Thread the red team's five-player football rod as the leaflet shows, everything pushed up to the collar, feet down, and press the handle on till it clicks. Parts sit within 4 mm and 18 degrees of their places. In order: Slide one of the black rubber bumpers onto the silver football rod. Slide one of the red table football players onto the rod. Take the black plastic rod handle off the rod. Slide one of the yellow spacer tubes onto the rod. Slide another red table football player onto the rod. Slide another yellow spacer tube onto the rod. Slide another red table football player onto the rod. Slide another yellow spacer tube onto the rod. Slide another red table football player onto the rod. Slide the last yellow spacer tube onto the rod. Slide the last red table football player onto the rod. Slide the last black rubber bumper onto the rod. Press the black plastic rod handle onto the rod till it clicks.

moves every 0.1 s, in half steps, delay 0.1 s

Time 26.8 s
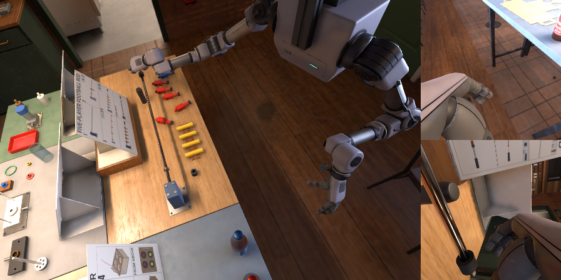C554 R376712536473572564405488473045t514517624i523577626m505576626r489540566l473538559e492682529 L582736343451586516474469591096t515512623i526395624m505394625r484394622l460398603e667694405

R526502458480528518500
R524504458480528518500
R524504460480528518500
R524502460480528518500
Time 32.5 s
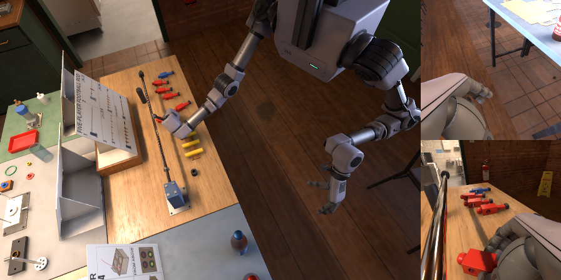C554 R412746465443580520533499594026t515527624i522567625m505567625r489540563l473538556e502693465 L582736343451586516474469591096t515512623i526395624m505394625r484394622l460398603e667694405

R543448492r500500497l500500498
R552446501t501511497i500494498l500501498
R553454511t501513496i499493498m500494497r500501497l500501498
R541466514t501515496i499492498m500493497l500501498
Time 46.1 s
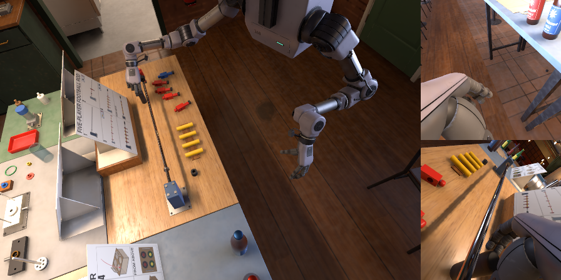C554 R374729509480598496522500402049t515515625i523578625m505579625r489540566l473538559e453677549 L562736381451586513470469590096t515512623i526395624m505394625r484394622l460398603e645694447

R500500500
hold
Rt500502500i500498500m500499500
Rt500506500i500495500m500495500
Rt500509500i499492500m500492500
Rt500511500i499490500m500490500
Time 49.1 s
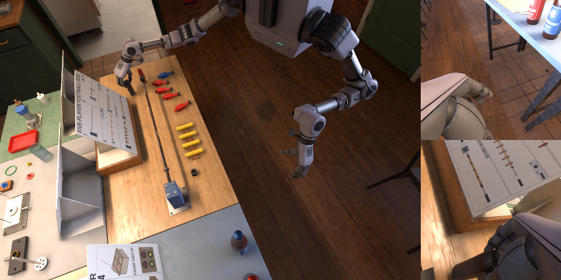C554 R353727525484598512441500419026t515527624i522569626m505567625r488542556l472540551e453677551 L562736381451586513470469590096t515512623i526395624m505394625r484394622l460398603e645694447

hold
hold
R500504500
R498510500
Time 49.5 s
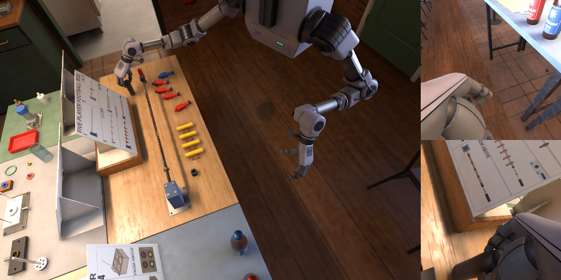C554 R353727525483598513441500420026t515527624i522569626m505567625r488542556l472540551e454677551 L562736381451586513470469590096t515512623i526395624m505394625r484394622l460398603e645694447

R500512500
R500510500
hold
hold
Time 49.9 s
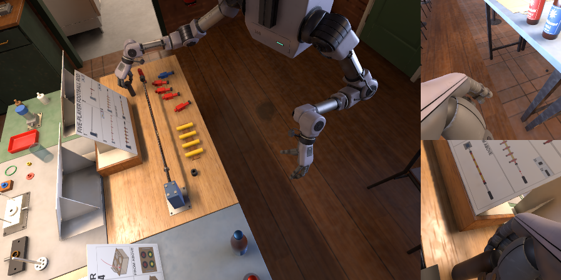C554 R353730526483598513441500419026t515527624i522569626m505567625r488542556l472540551e454677550 L562736381451586513470469590096t515512623i526395624m505394625r484394622l460398603e645694447

hold
R500500500t501509498i500494499m500497499
Rt500499500i500499500m500499500
Ri500501500m500501500
hold
Rt500500499i500501500m500502500
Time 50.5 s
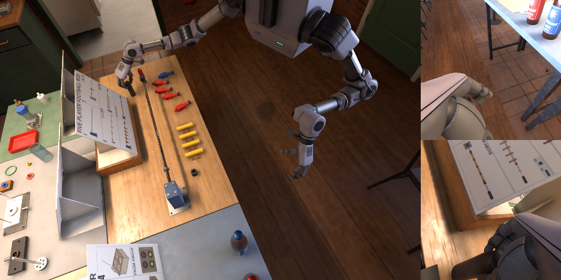C554 R353730525483598513441500419030t514524625i523570626m505568625r488542556l472540551e454677550 L562736381451586513470469590096t515512623i526395624m505394625r484394622l460398603e645694447

Rt500499500i500501500
Rt500495500i500505500m500505500
Rt500492500i501508500m500508500r500499505l500499504
Rt501492500m500508500r500498506
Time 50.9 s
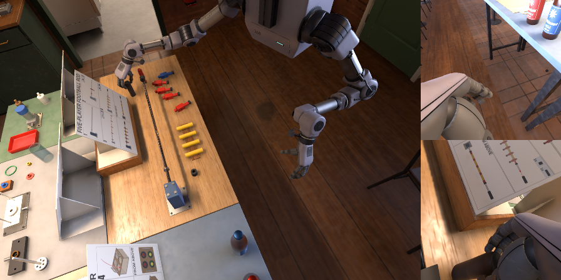C554 R353730526483598513441500419039t514520624i523575626m505573625r488542557l472539552e454677550 L562736381451586513470469590096t515512623i526395624m505394625r484394622l460398603e645694447

Rt501495500i500503499r500498506l500499505
Rr500499505l500499504
Rl500499504
R500490500
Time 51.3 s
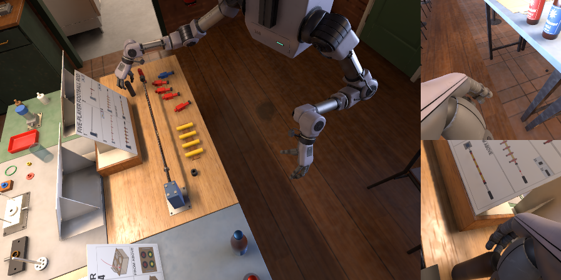C554 R353730526483598513441500419048t515515624i523578625m505578625r489540565l473538558e454677550 L562736381451586513470469590096t515512623i526395624m505394625r484394622l460398603e645694447

R500472500r500500501
R500448496r500500501
R503426490
R511422471
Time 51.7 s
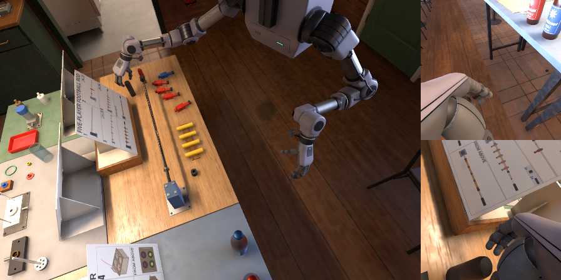C554 R353721525483598513441500420048t515515624i523578625m505578625r489540566l473538559e454676552 L562736381451586513470469590096t515512623i526395624m505394625r484394622l460398603e645694447

R519438446
R522458436
R518472445
R509484469
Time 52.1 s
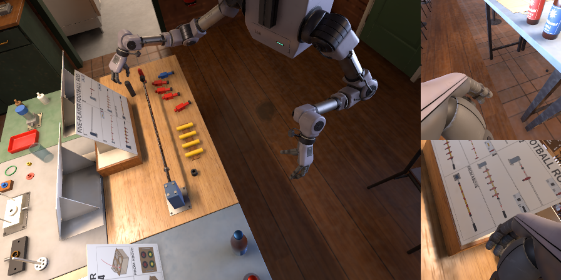C554 R358709513483598513441500420048t515515624i523578625m505578625r489540566l473538559e454677550 L562736381451586513470469590096t515512623i526395624m505394625r484394622l460398603e645694447

R503492488
hold
hold
R500500500 B499500501
B493500506
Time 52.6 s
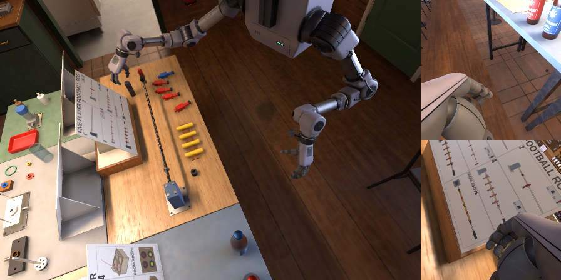C554 R358708511483598513441500419048t515515624i523578625m505578625r489540566l473538559e454678549 L562736381451586513470469590096t515512623i526395624m505394625r484394622l460398603e645694447

B482499517
B469498530
B457497542
B448496550
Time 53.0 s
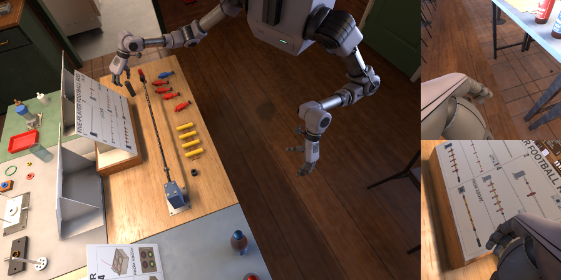C554 R362707506482598512445500417048t515515624i523578625m505578625r489540566l473538559e456678549 L572736386450586511466469589096t515512623i526395624m505394625r484394622l460398603e652694456

B441494556
B438494559
B438494560
B440494559
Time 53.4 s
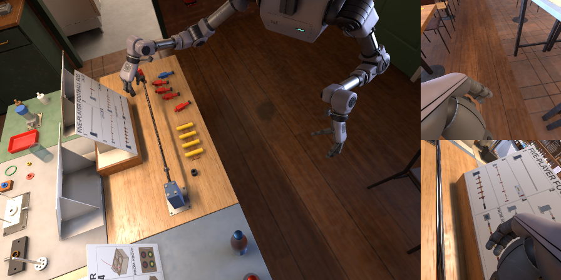C554 R380708491481598509459500409048t515515624i523578625m505578625r489540566l473538559e466678548 L608736407449586503452469582096t515512623i526395624m505394625r484394622l460398603e674694489

B443494555
B451495547
B462496537
B473498527
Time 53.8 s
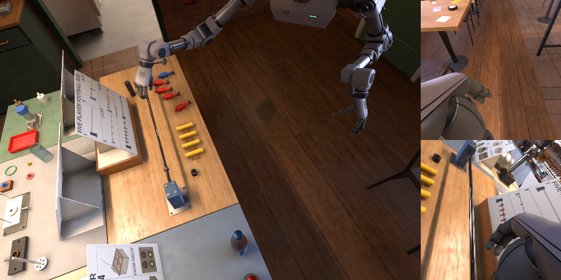C554 R402708479480598506476501403048t515515624i523578625m505578625r489540566l473538559e477678550 L641736437449586494438469572096t515512623i526395624m505394625r484394622l460398603e693694532

B486499514
hold
hold
hold
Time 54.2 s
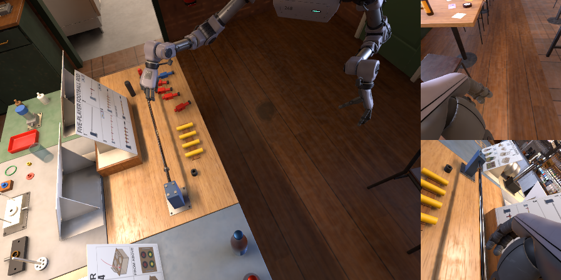C554 R407708476479598504480500402048t515515624i523578625m505578625r489540566l473538559e478678551 L647736443449586492435469569096t515512623i526395624m505394625r484394622l460398603e694694537

hold
hold
hold
hold
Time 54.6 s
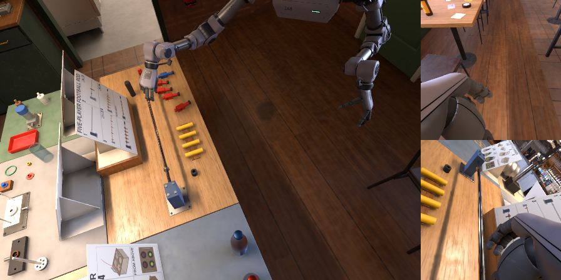C554 R406708476479598504480500402048t515515624i523578625m505578625r489540566l473538559e478678551 L646736443450586492435469569096t515512623i526395624m505394625r484394622l460398603e694694537

R518506486500496504500t500504500i500497500m500497500
R535514467499492508500t500503500i500499500m500499500
R558524447499488512500t500508499i500497500m500497499r500500499l500500499
R573530433498484516500t500502500m500498500r500501500l500499500
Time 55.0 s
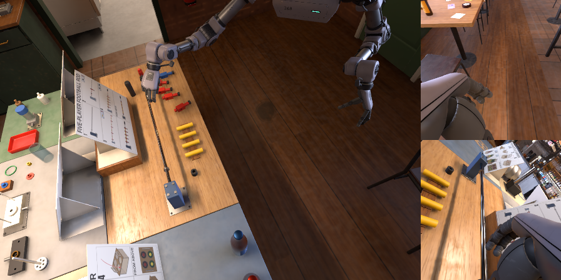C554 R410709473477597504482499402044t515518624i523576625m505576625r489540566l473538559e480680550 L646736443450586492435469569096t515512623i526395624m505394625r484394622l460398603e694694537

R582534428500482516500t500502500i500499500m500499500r500501500l500499500
R580534428500482516500t500507499i500496500m500496500r500500499l500500499
R582534426498480518500t500499500i500501500m500501500r500499500l500501500
R582534426498480518500t500505499i500498500m500498500l500501500
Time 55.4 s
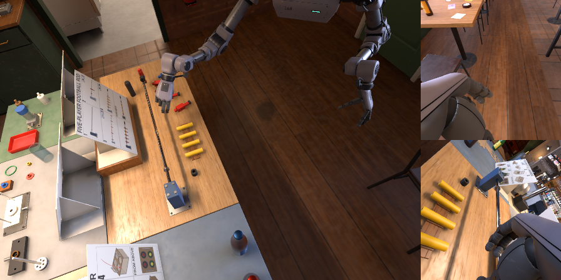C554 R428716455463593499497497400035t515524624i523573625m505573625r489540565l473537559e497692538 L646736443450586492435469569096t515512623i526395624m505394625r484394622l460398603e694694537

R580532428498482518500t500496501i500501501m500501501r500500501l500500501
R578532427498482518500
R582534428498482518500
R581534430498482516500t500498500
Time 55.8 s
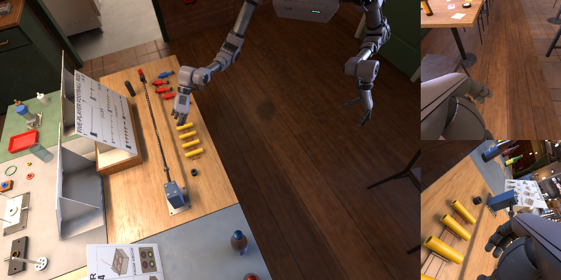C554 R445723439452587492512497401038t515521624i523574626m505574626r489540566l473537559e513698527 L646736443450586492435469569096t515512623i526395624m505394625r484394622l460398603e694694537

R580534428498482516500
R578534427500482518500
R573536429498482518500
R563538436499484514500
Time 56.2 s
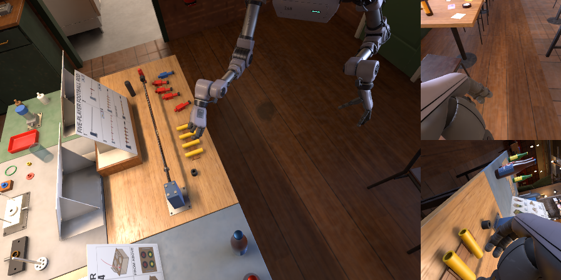C554 R459730425444581485524499403039t515520624i523574626m505574626r489540566l473537560e525698520 L646736443450586492435469569096t515512623i526395624m505394625r484394622l460398603e694694537

R533542455499490510500
R505538474
R493524491500498502500
hold
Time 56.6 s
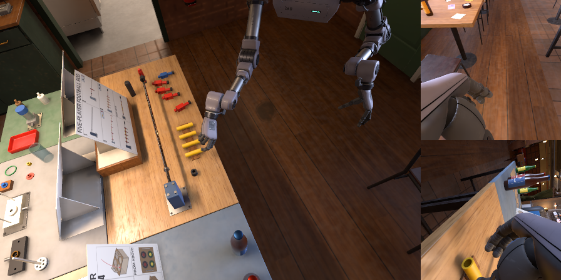C554 R467738414439577480531500405040t515520624i523574626m505574626r489540566l473537560e530695513 L647736443450586492435469569096t515512623i526395624m505394625r484394622l460398603e694694537

hold
hold
hold
hold
hold
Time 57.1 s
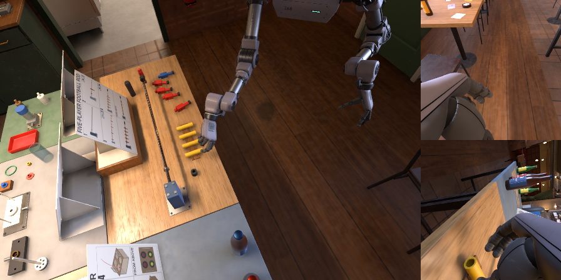C554 R467739414439577480532500405040t515520624i523574626m505574626r489540566l473537560e530695513 L646736443450586492435469569096t515512623i526395624m505394625r484394622l460398603e694694537

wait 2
R492510497
R484520494
R480524494
R482526494498498500500
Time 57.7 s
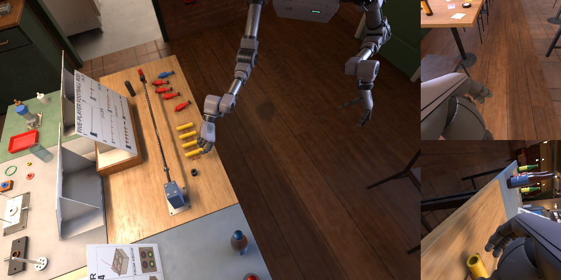C554 R464742413439576480532500405040t515520624i523574626m505574626r489540566l473537560e528694512 L646736443450586492435469569096t515512623i526395624m505394625r484394622l460398603e694694537

R486526497
R488522497500500500500
R494512497
hold
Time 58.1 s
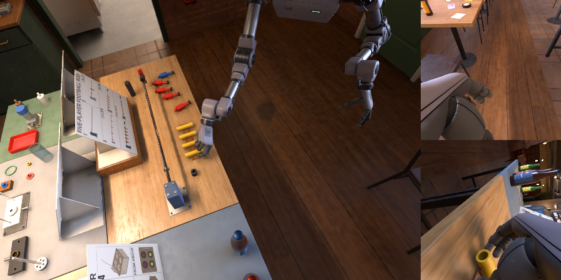C554 R462747413439576479532500405040t515520624i523574626m505574626r489540566l473537560e525691510 L646736443450586492435469569096t515512623i526395624m505394625r484394622l460398603e694694537

hold
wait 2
Rt500504500i500495500m500496500
Rt500507500i499491500m500492500
Rt500510500i499489500m500490500
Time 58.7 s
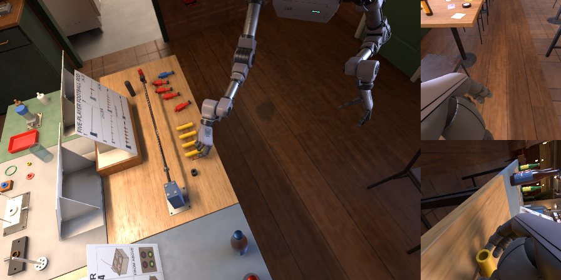C554 R462747412439576479532500405038t515520624i523573626m505573626r489540566l473537560e525691510 L646736443450586492435469569096t515512623i526395624m505394625r484394622l460398603e694694537

Rt500511500i499493499m500489499
Rt500504500i499493499m500494499
Rt500499500i500498500m500498500
Rt500504498i500496499m500498499r500500499l500500499
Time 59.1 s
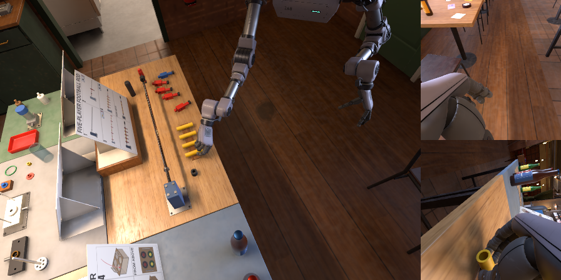C554 R462747412439576479532500405018t515530625i522563625m505562625r489540566l473537560e525691510 L646736443450586492435469569096t515512623i526395624m505394625r484394622l460398603e694694537

Rt501511496i500494498m500496498r500500497l500500498
Rt501515495i499493497m500494497l500500497
Rt502513496r500500497
R500488500t502513497i499492498r500500497l500500498
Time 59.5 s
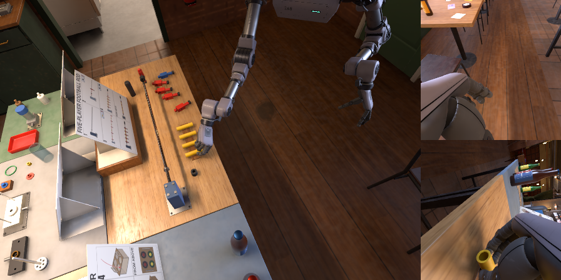C554 R462747412439576479532500405016t515531624i522562625m505562625r489540564l473537558e525691510 L646736443450586492435469569096t515512623i526395624m505394625r484394622l460398603e694694537

R500466502l500500498
R494450518500504500500r500500497l500500498
R487442547500514502500
R481448574500522502500r500501497l500501498
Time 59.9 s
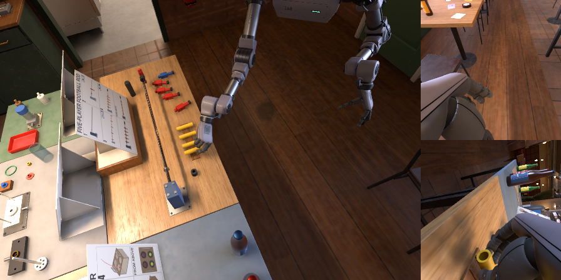C554 R461741414439576480531500405016t515531624i522562626m505561625r489540560l473537555e526693512 L646736443450586492435469569096t515512623i526395624m505394625r484394622l460398603e694694537

R475458590500526502500
R469466593500526502500
R462468597500528502500r500501498l500501498
R458472594500528502500
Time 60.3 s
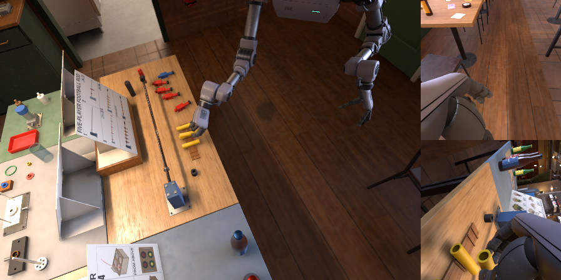C554 R455730435435575492512499401016t515531624i522562626m505561625r488541558l473538553e528703529 L647736443450586492435469569096t515512623i526395624m505394625r484394622l460398603e694694537

R454476596502530502500
R450478594502530504500
R449480591500528504500r500501500l500501499
R445482591500528502500
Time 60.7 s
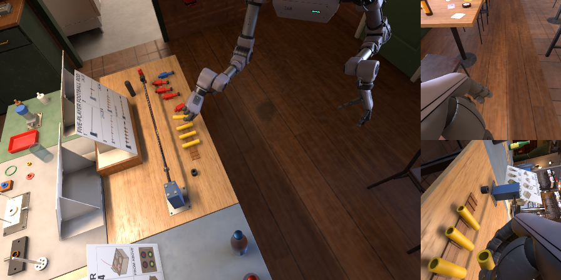C554 R447725453433574504493499400016t515531624i522562626m505561625r488542556l472539551e524706539 L646736443450586492435469569096t515512623i526395624m505394625r484394622l460398603e694694537

R443484591500530502500
R443484587502528502500
R443486587502528502500
R439484588500528504500
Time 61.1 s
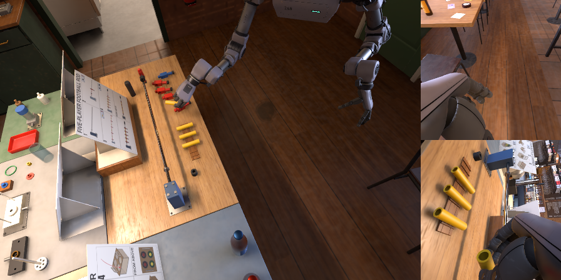C554 R434721476435573520470499405016t515531624i522562626m505561625r488543556l472540551e512705556 L647736443450586492435469569096t515512623i526395624m505394625r484394622l460398603e694694537

R439484588500528504500
R443484587500528502500
R441486589500530502500
R441486587502528502500
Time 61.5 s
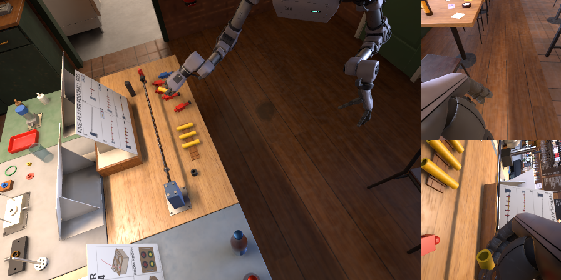C554 R423718493439573531453498412016t515531624i522562626m505561625r488543556l472540551e503701567 L647736443449586492435469569096t515512623i526395624m505394625r484394622l460398603e694694537

R441486589502528502500
R441484589500528504500
R441486587500528504500
R439486586500528502500
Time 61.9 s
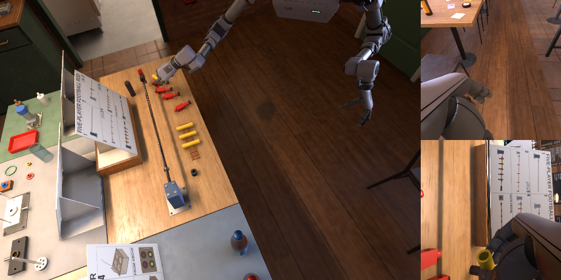C554 R408714516446571545433496425016t515531624i522562626m505561625r488543556l472540551e490688583 L646736443449586492435469569096t515512623i526395624m505394625r484394622l460398603e694694537

R435488586500528502500
R433490586500528502500
R434492582502526502500
R430496577502526502500
